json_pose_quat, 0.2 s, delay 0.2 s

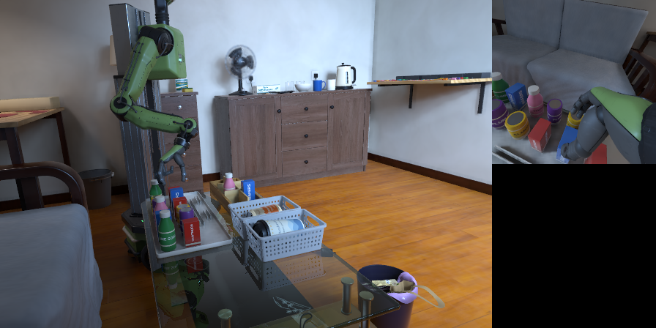R 234 -473 555, 23 -29 -93, -86 -52 -5, 58, tips 14 10 124, 24 83 125, 7 83 125, -10 40 66. Base. Camera 739 -1602 903, -19 95 -24, 98 18 -4
{"arm": {"position": [0.234, -0.473, 0.555], "rotation": [0.072, 0.852, -0.487, 0.177], "gripper": 0.058, "thumb": [0.014, 0.010, 0.124], "index": [0.024, 0.083, 0.125], "middle": [0.007, 0.083, 0.125], "ring": [-0.010, 0.040, 0.066]}, "base": [0.000, 0.000, 0.000]}

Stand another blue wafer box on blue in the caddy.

{"arm": {"position": [0.236, -0.472, 0.555], "thumb": [0.015, 0.010, 0.124], "ring": [-0.010, 0.040, 0.065]}, "base": [0.000, 0.000, 0.003]}
